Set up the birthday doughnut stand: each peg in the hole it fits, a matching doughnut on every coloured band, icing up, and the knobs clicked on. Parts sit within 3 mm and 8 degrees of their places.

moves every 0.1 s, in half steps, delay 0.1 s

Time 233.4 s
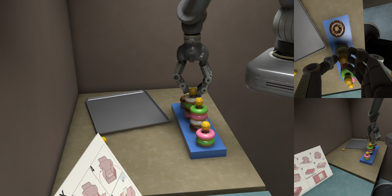C523 R538617540503600499598497482026t500474676i530522678m500524678r470521678e581467506

Rt500501500i500500499m500499500r500499500
Rt500503498i500500499m500496499r500500499
Rt500505497i500499499m500493498r500499498
Rr500498499
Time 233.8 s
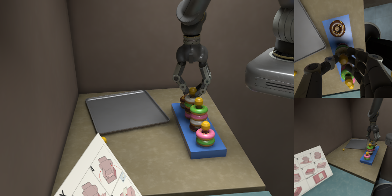C523 R538617540503600499598497482025t500476675i530520677m500525678r470519678e580467506

R500494500t500506499i500498500
R500488500t500505499
R500490500r500499500
hold
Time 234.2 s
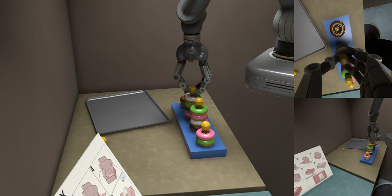C523 R538616540503600499598497482025t500476676i530519677m500525678r470518677e581466506

hold
R500498500
hold
hold
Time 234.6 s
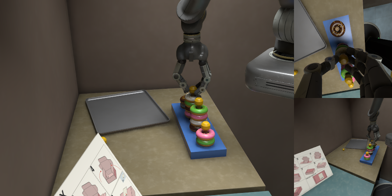C523 R538616540503600499598497482025t500476676i530518677m500525678r470517677e582466506

hold
R500504500
R502508501t500504499m500495499
R502508501t500501500m500498500
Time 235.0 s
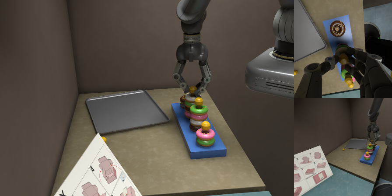C523 R538616540503600499598497482025t500476676i530518677m500525678r470517677e581466506

R503506499t500499500i500501500m500501500r500501500
Rt500498500i500503500m500502500r500503500
Rt500496500i500504500m500503500r500504500
Rt500495500i500505500m500504500r500505500
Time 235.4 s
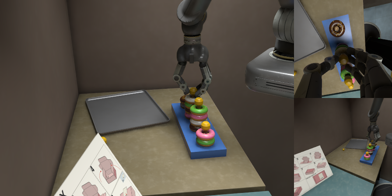C523 R538617540503600499598497482028t500475676i530520677m500526679r470519677e580467506

Rt500493500i500508501m500505500r500510501
Rt500495500i500507501m500502500
Ri500506501
Rr500503500
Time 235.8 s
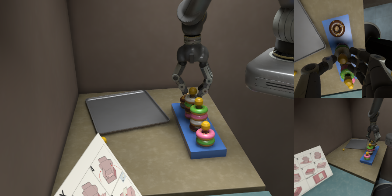C523 R538617540503600499598497482039t500468676i530528678m500530679r470528678e580467506

Rm500500499
R500496500t500499500i500502500m500501499r500502500
R500488500
R496476499t500499500m500501500
R483462493
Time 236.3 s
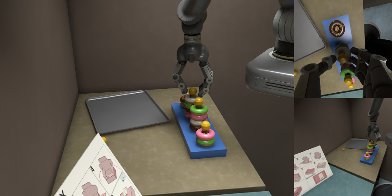C523 R538616540503600499598497482040t500467676i530531678m500531678r470530678e583466506

R465454486
R439468476
R419488466
R408510462
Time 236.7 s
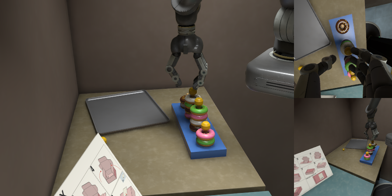C523 R528608536503600500598497482041t500467676i530531678m500531678r470531678e582467503

R405522463
R409532464499500502500
R410536462
R411538463
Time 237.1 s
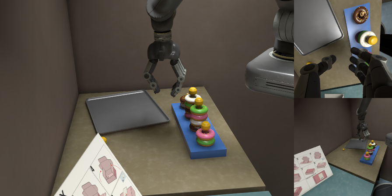C523 R507613528504600500598496482041t500467676i530531678m500531678r470531678e566477495

R411540465
R411540465
R409538464
R409538464
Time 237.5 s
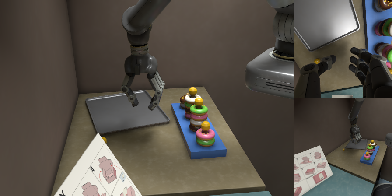C523 R487622520504600500598496482041t500467676i530531678m500531678r470531678e552490490

R411540465499498504500
R412542466
R412542466
R422540469
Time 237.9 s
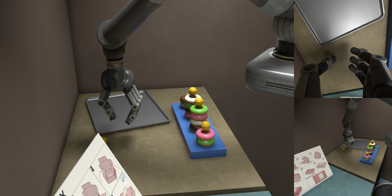C523 R470629513503600499599497483041t500467676i530531678m500531678r470531678e543501488

R435538474
R456530485
R477520493
R493510497
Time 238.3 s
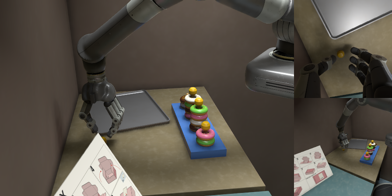C523 R455638507503600499599497483041t500467676i530531678m500531678r470531678e534517489

hold
hold
hold
hold
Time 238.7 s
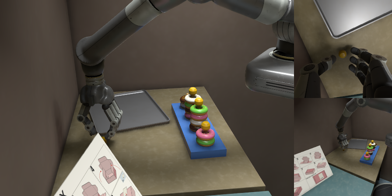C523 R454639507502600499599497483041t500467676i530531678m500531678r470531678e534517489

R499508502
R501518503
R501530503500502500500
R501536503
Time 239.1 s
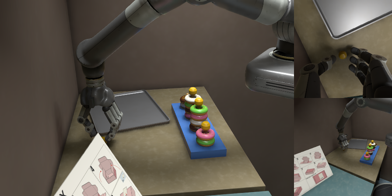C523 R454642507502600499598498483041t500467676i530531678m500531678r470531678e533518489

R500532500
R500522500
R500512500
R500504500
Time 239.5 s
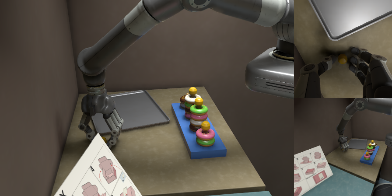C523 R454648507502600499598497482041t500467676i530531678m500531678r470531678e531522489

hold
Rt500504500i500496500m500496500r500496500
Rt500512500i500488500m500488500r500488500
Rt500512500i500488500
Rt500502500i500499500m500499500r500499500
